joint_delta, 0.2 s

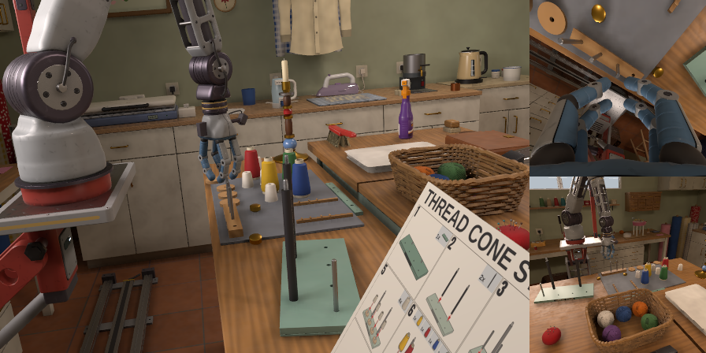R joints -34 29 138 0 13 90, 517 206 149, 0 0 -100, 57 -82 0, 17, tips 18 -17 147, 18 17 146, -18 16 146, -18 -17 146. Torso joints 523. Base. Camera 486 -947 458, 11 96 -27, 99 -14 -8

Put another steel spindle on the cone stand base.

R499511499501490500501i500500500m500500500r500501500 B500500500
